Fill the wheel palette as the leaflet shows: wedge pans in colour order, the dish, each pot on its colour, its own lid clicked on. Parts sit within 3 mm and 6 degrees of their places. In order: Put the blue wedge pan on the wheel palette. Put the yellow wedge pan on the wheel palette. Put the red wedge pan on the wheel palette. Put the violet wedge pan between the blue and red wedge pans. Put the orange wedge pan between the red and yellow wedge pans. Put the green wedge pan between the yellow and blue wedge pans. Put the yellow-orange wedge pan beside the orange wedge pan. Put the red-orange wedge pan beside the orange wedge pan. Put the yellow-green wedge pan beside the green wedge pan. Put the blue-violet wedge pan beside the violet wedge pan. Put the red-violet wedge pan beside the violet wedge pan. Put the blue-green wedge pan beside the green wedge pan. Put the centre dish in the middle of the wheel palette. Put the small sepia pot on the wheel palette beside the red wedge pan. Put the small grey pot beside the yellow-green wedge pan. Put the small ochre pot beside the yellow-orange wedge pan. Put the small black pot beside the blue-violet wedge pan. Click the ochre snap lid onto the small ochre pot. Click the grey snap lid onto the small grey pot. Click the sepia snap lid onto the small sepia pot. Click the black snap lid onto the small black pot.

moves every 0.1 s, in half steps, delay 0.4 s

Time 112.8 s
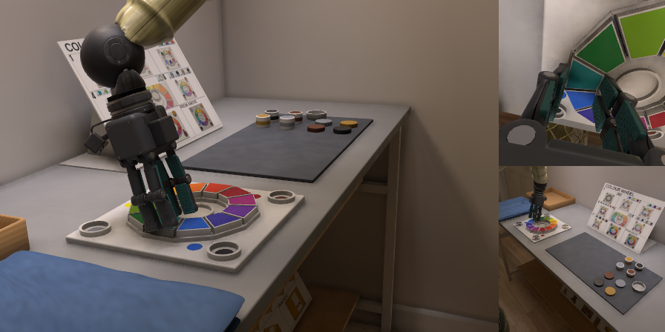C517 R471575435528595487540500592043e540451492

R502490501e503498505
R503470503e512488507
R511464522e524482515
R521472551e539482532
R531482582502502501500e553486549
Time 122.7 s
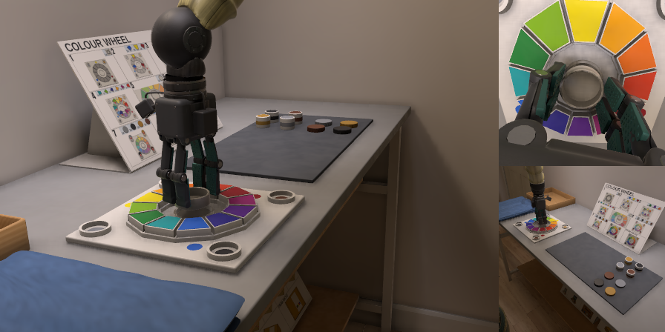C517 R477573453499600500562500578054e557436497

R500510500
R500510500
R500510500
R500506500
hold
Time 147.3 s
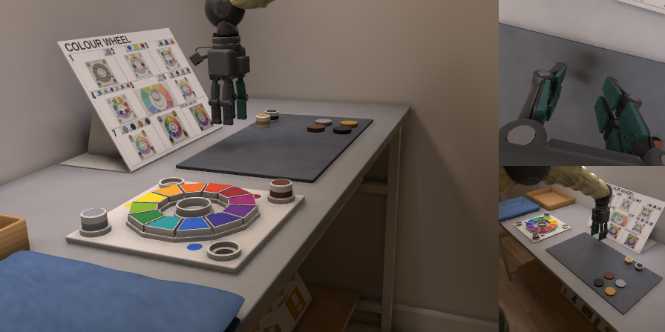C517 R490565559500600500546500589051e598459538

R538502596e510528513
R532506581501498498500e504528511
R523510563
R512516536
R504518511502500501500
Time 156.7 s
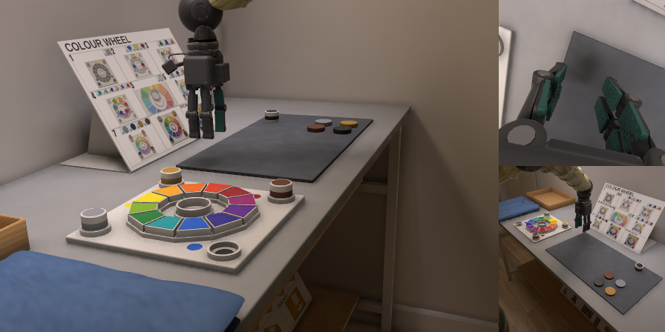C517 R480566530500600499533501594051e587454531

R544500617502494501500e538528523
R546500618501492498500e532532521
R545498615501492498500e526532519
R544500617502492501500e521530515
R544500617502492501500e514530514
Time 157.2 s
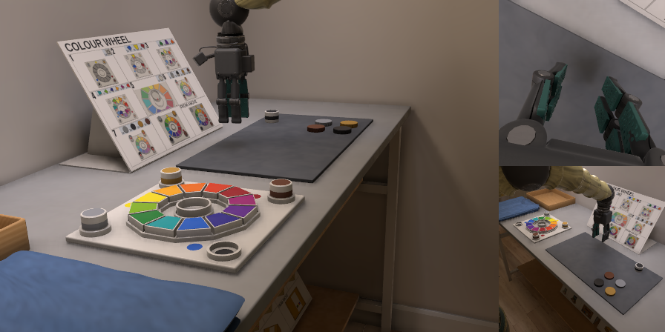C517 R494566566500600500525500597051e603463541

R542500610503494500500e507532514
R540502603503494500500e501534511
R534504590e495532509
R527506571
R516510547503498500500
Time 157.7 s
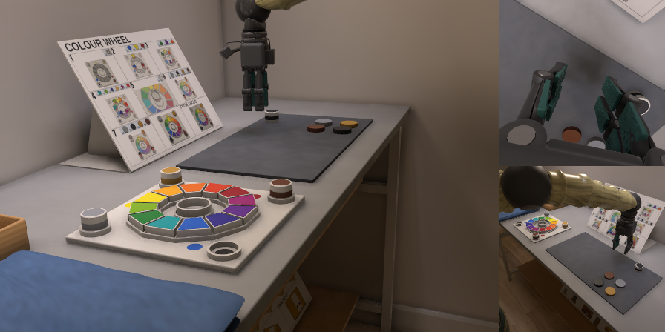C517 R506566598500600499518501598051e608472546

R507516524
R499516507
hold
hold
R500496497
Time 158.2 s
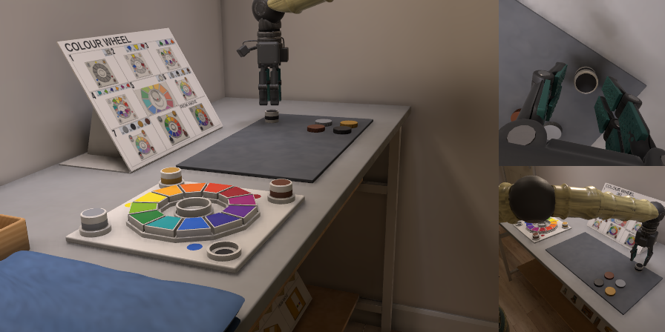C517 R514568618500600500515500599051e607479547

hold
hold
hold
R498498496
hold
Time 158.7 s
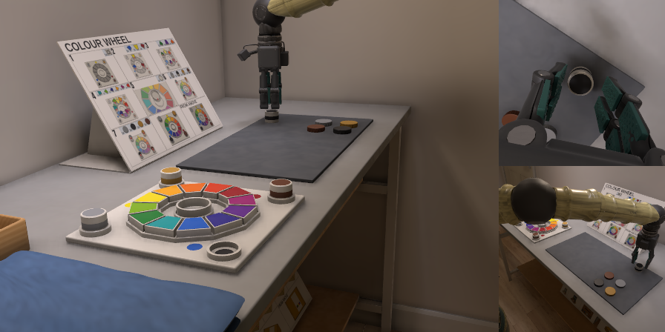C517 R514570619500600501515499599051e606480547

hold
hold
R501508498497500500500
R504518498
R504524498
R501522498500502500500
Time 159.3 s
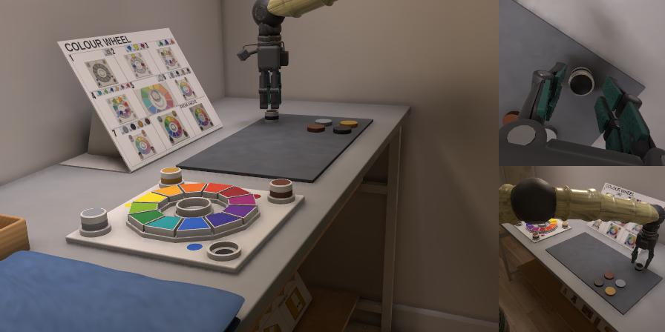C517 R514570619500600501515499599051e606480547

R500512497
hold
hold
hold
hold
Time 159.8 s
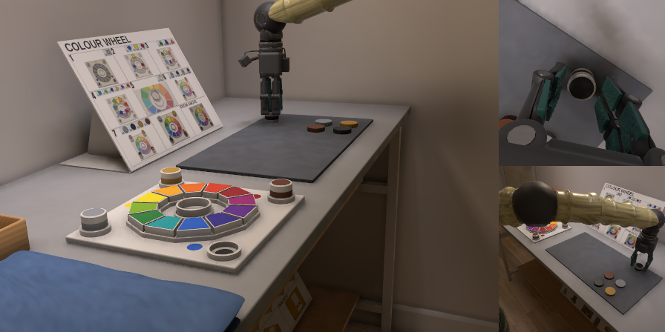C517 R515575619500600499515501599051e605482548

R498500499500500500482
hold
hold
hold
R500484497
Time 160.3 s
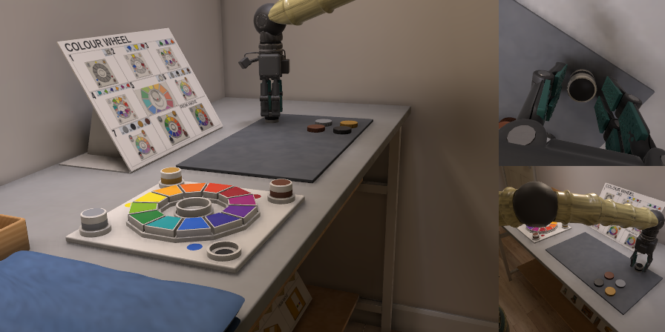C517 R515576618500600499516501599049e605482548

R501464496503500500495
R499448479e520472498
R495442449e532462495
R491450417e538452492
R488466389e539450491
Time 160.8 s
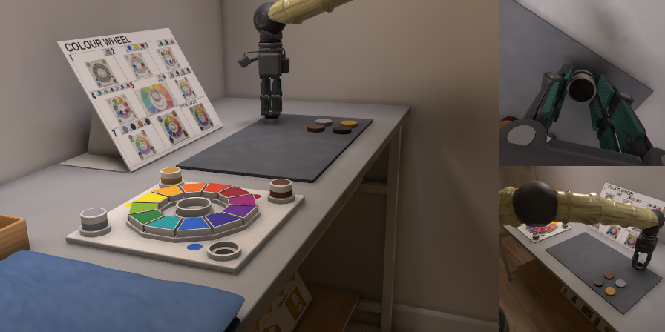C517 R515572618500600500516500599036e606480547

R486480372e536456491
R484490368e526462490
R484496368e516466490
R486500366e509470489
R486500366e500470487
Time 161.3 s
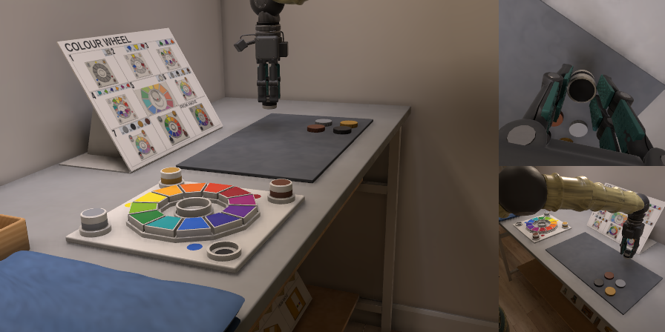C517 R512562598500600501516499599036e614470546

R486500366e493470486
R484498368e487470484
R484500368e478470482
R484500368e472470480
R484500368e465468479
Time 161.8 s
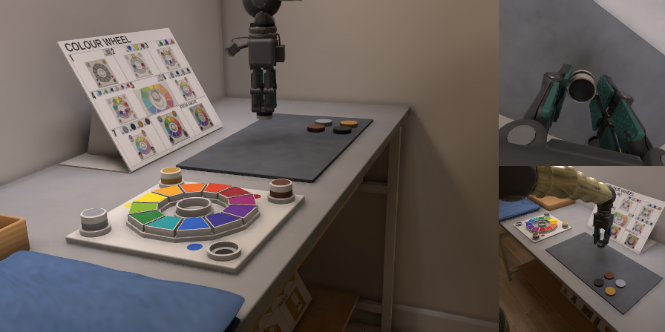C517 R508561563500600501516499599036e619460543

R484500368e459470477
R484500368e455468473
R484500368e449470468
R484500368e443468466
R484502368e438470462
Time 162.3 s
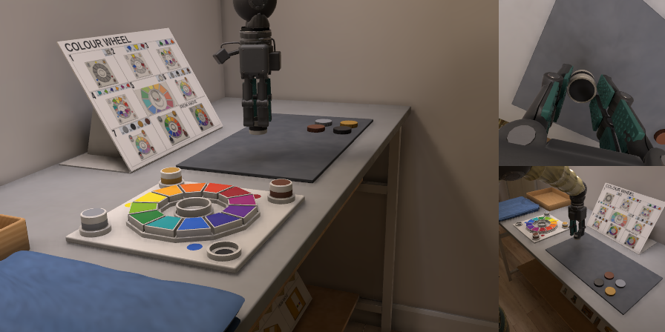C517 R504561524500600501516499599036e610449536

R484500368498498499500e433472458
R484500368e430472453
R484500368497500500500e428472449
R484502368e426476445
R483502367e424478438
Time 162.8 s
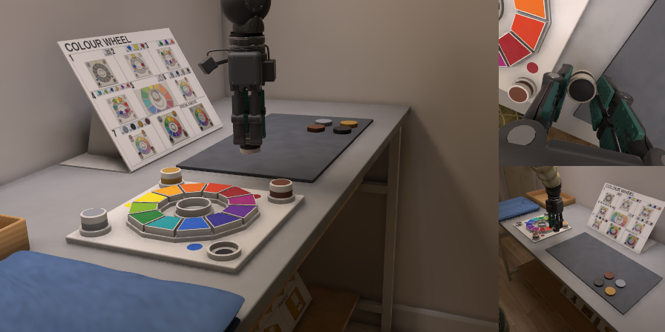C517 R499561488500600501515499599036e594440525

R483502367e423480434
R484502368e424482429
R485504371e425486425
R485510376e427492425
R487516393e432498431
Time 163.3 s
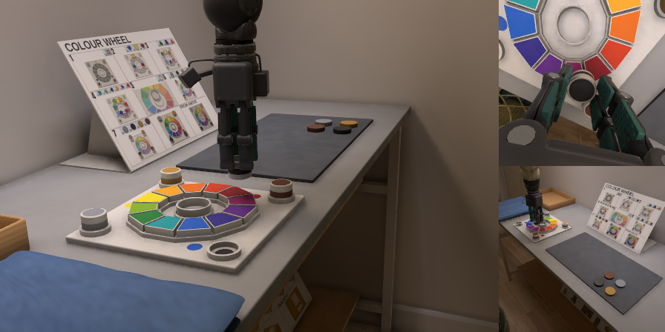C517 R495561452500600501515499599036e574432508

R489524416e442504442
R491528441e455510458
R496530471e469514477
R498524490e481512492
R500516497e490508497
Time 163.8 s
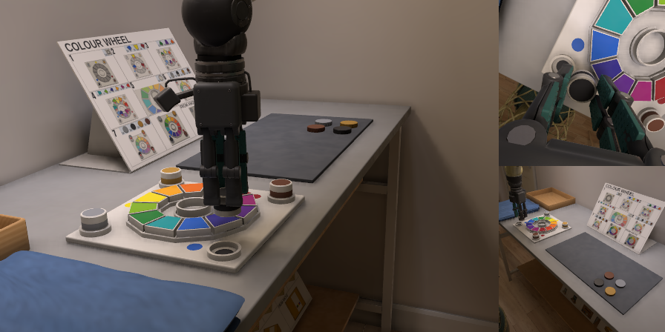C517 R492565422500600501515499599036e556430489

hold
R498502499
hold
R500500500
hold
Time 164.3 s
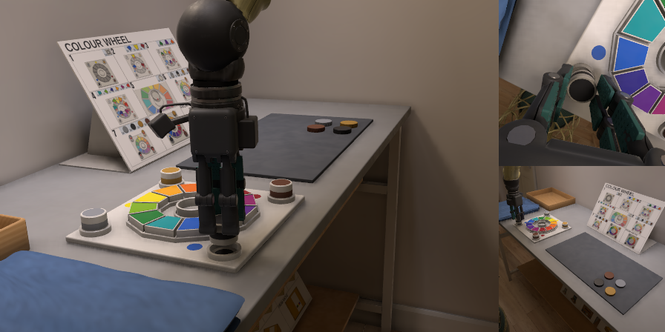C517 R491570418500600500515500599036e551432486

hold
hold
R502500501
hold
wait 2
R500500497
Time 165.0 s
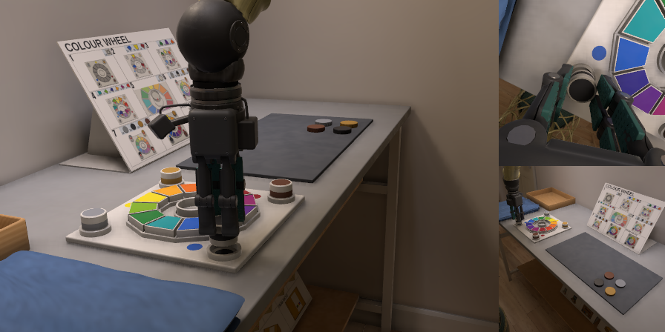C517 R491570418500600500515500599036e551432485

R498502496502500501500
R497506495
R498508496
R500508500
R502508501
R500508500
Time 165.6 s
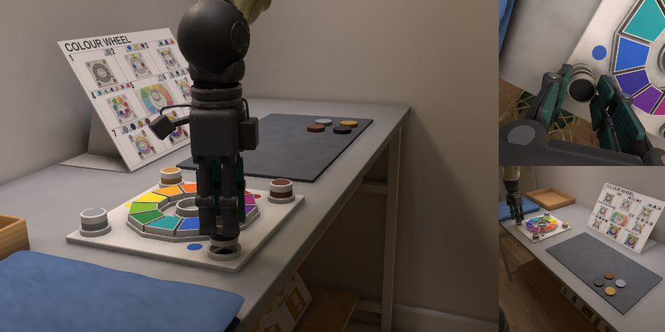C517 R491571418499600500515500599036e550432484

R498508499
R500508500
R500508500
R501508498
hold
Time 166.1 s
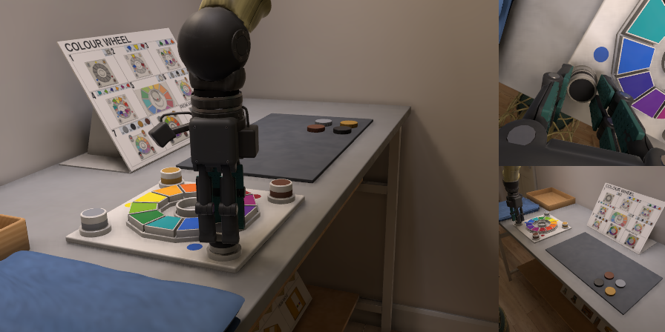C517 R491573418499600500515500599036e548433483

hold
R500502500500500500520
hold
hold
hold
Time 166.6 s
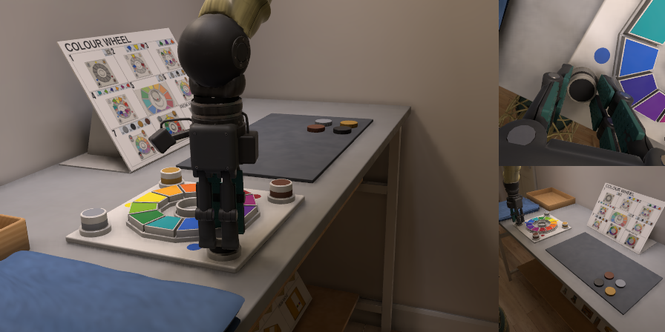C517 R491575418499600501515500599036e548433483

R501496498
R502478501e513496513
R504462508
R515462533
R524470559e556488554
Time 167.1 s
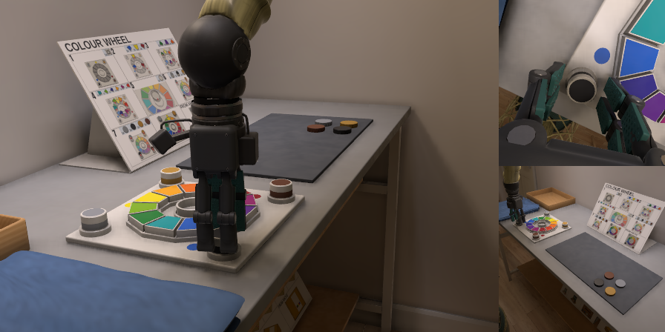C517 R491575418499600501515500599056e548433483

R536480589498502499500
R543488611498504499500e583496579
R548492615500504500500e589500578
R548496615500504500500e591506575
R547500616501506498500e592510571
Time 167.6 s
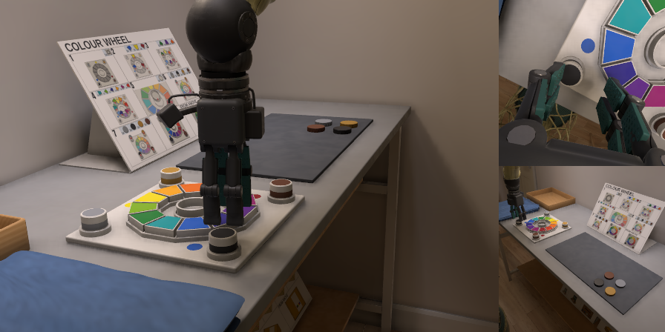C517 R495567427499600500515500599056e561430495

R547500619501506498500e594512565
R550500619501506498500e598514560
R548500618503506500500e599518556
R546500618503506500500e599522553
R547500619501506498500e600524549
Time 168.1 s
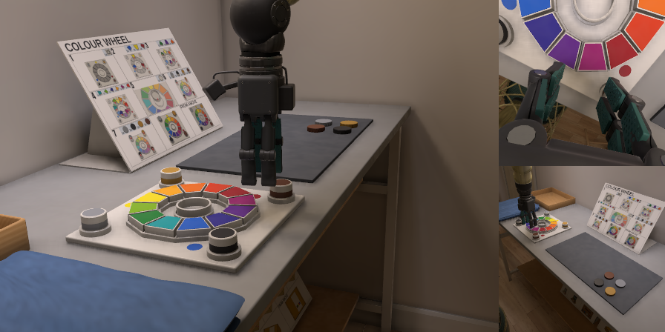C517 R506565456499600499519501598056e581431512

R547498619501506498500e601526541
R548500618501506498500e597530536
R547500619503506500500e594532531
R547498619503506500500e591532525
R547498619e586534522
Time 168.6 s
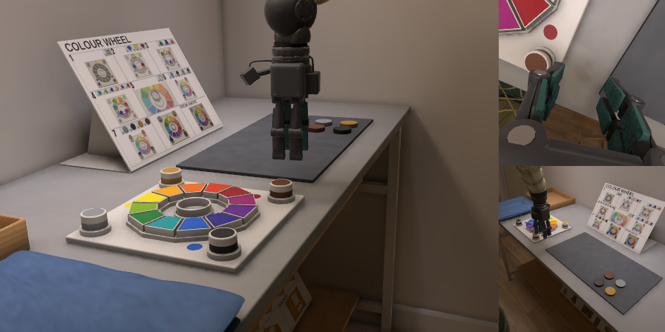C517 R520565488499600499524501597056e610437528

R547498619501504498500e581536518
R547500619501506498500e574538514
R544500619504506498500e565538512
R546498621504506498500e559536510
R547496619501506498500e553534508
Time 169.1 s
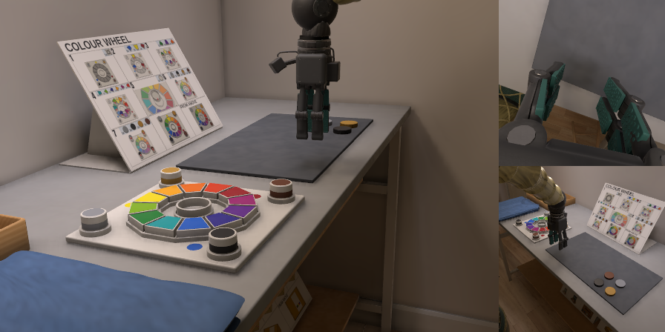C517 R534566524499600499529501596056e641449538

R547498619501506498500e546534507
R546498621503506500500e539532506
R546500621503506500500e532530505
R547502619501506498500e522526505
R542506612e512526507
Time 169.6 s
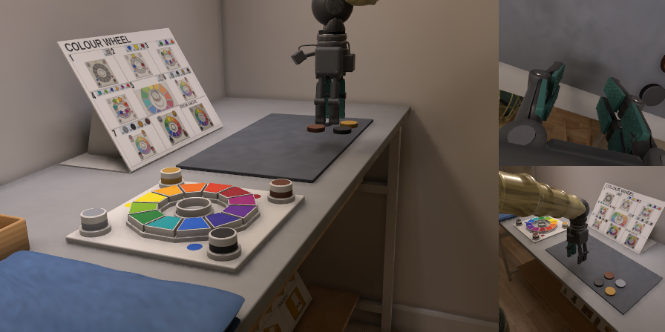C517 R547566556499600499535501594056e658460541

R540512603504504498500e504524508
R531522582e499520507
R523530560
R512530533
R502524510
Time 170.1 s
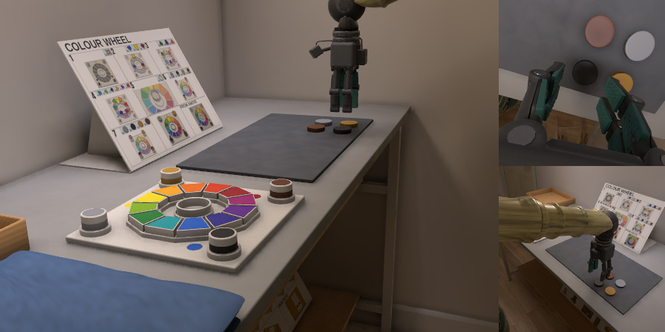C517 R560567587499600498539502592056e664469543

R498512499
hold
hold
hold
hold
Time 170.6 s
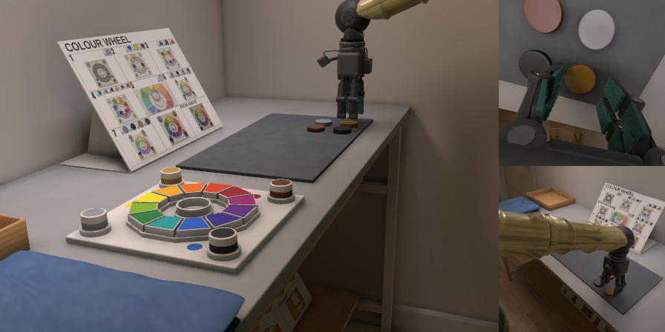C517 R565575599500600499540501592056e662472544

R498498499
R498498499
hold
hold
hold
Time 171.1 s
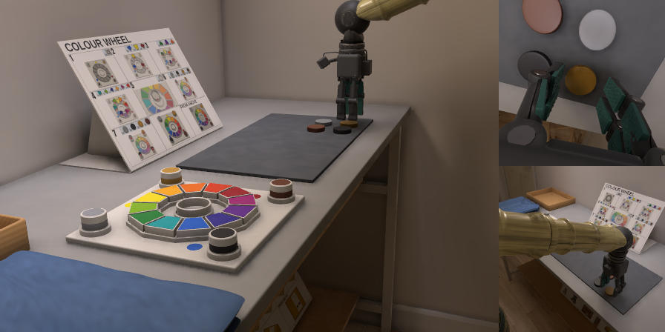C517 R564575598500600500540500592056e662471544

hold
R498508496500502500500
R497516495
R497520497
R498520499
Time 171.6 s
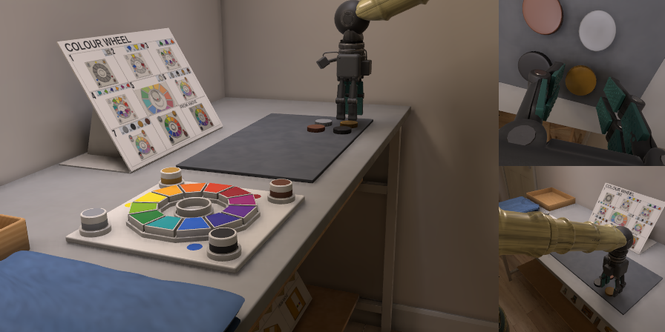C517 R564575598500600500540500592056e662472544

R500512497
R500502497499500502500
R500498500
hold
hold
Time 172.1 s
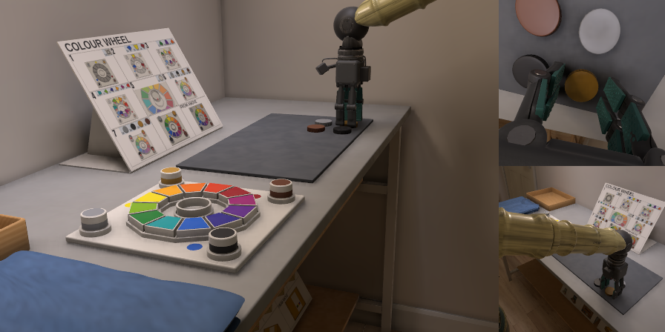C517 R564580598500600500540500591056e660473545

hold
R500498497500500500477
hold
hold
hold
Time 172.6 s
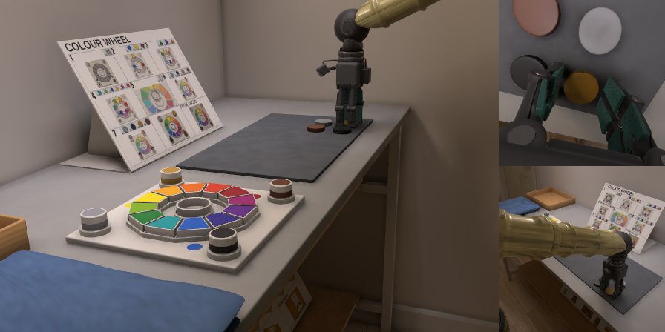C517 R564580598499600499540501591056e660473545

hold
hold
R498488499501500498500e504500498
R498468499e508494496
R490450487503500500500e506482492
R474442468e495470491
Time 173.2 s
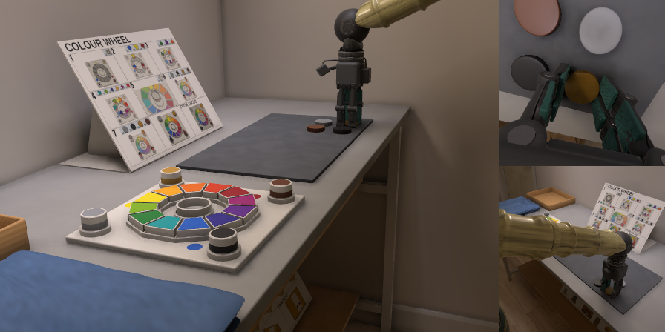C517 R564580598499600499540501591042e660473545

R452448445e478464492
R430460424e458460494
R419474410e444460495
R415486404e437468498
R415494404e433470497
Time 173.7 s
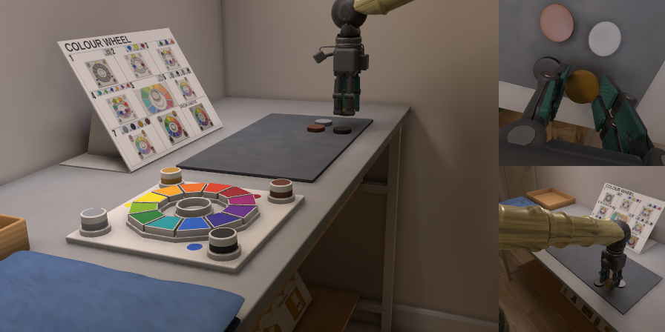C517 R559568592500600501540500591042e660467543

R416500407e429474496
R418502411e424474492
R419502413e421474489
R419502413e418476487
R417500409e415476484
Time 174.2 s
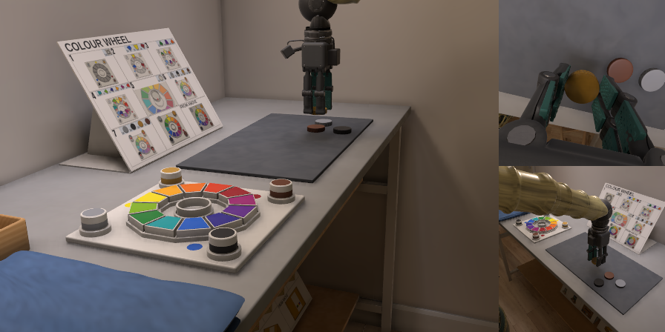C517 R536565567501600501540498591042e641456541

R416498407e413478480
R417498409e411480476
R419502410e408484473
R416500410e408486471
R416500410e409490466
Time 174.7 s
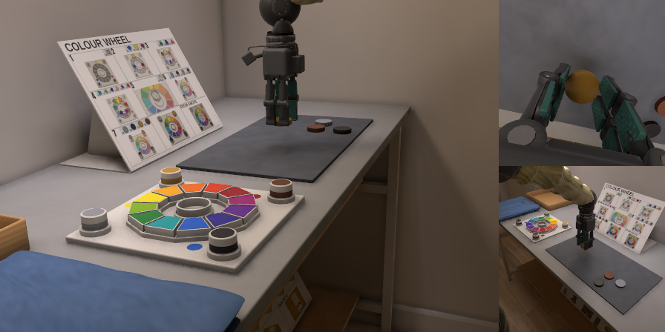C517 R513565543500600501540499591042e618448536

R417500409e408492463
R417498409e411496460
R416498410e411498458
R419500413e415502456
R427502419e421504458
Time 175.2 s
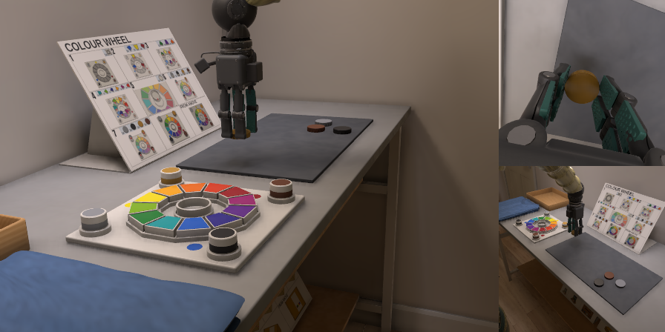C517 R493565520500600501540499591042e597445529

R436504429e432506462
R446504443
R461506460
R479512475
R492514488
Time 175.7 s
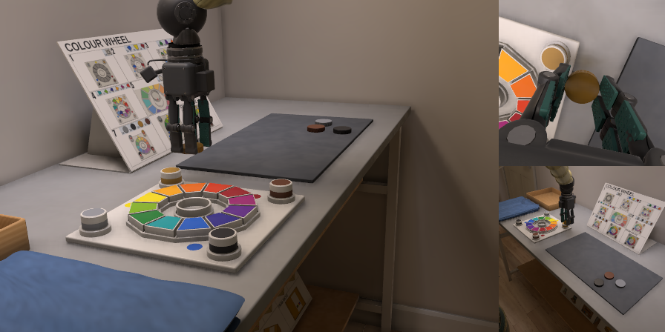C517 R471565497500600501540499591042e573444517

R497510497
R500506500
R500502500
hold
hold
